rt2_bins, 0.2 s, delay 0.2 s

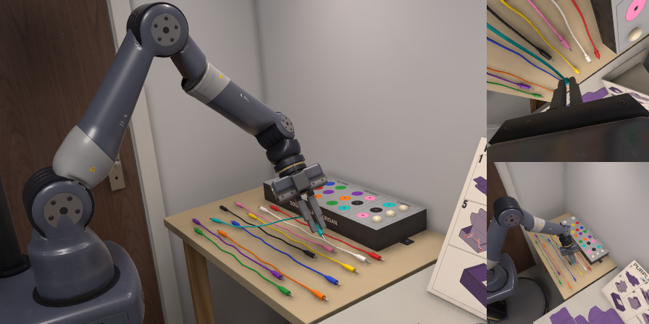R 551 -77 82, 10 -53 -84, 96 -18 23, 9. Base. Camera 61 -956 554, 34 89 -30, 91 -39 -11

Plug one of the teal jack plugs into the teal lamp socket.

0 148 131 137 160 112 102 254 128 128 128
